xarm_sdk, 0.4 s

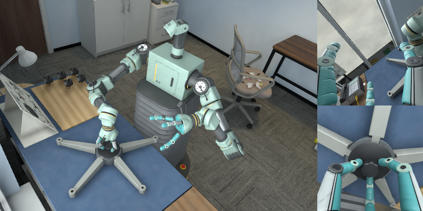R 526 -13 75, -1 0 -100, -15 -99 0, 44, tips 0 -29 147, 27 15 147, -26 15 147. L 477 250 366, 88 -47 -8, -47 -88 -4, 142, tips 0 82 147, 71 -41 147, -71 -41 147. Base. Camera 1128 633 1172, -64 -40 -66, -62 78 12
right.set_servo_cartesian([526.1, -13.2, 74.6, 179.8, 0.4, -8.7])
right.set_gripper_position(262)
right.move_thumb(0.0, -29.1, 147.1)
right.move_index(26.5, 15.0, 146.5)
right.move_middle(-26.4, 14.7, 146.7)
left.set_servo_cartesian([477.1, 249.9, 366.2, -154.1, -85.1, -54.1])
left.set_gripper_position(850)
left.move_thumb(0.0, 82.0, 146.6)
left.move_index(71.1, -41.0, 146.5)
left.move_middle(-71.0, -41.0, 146.6)
base.move(0.0, 0.0, 0.0)

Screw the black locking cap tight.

right.set_servo_cartesian([525.7, -13.8, 69.9, 179.7, 0.4, -20.8])
right.set_gripper_position(134)
right.move_thumb(0.0, -14.9, 143.1)
right.move_index(11.5, 6.4, 141.6)
right.move_middle(-11.0, 5.2, 140.8)
left.set_servo_cartesian([477.2, 249.9, 366.1, -154.1, -85.1, -54.0])
left.move_middle(-71.1, -41.0, 146.5)
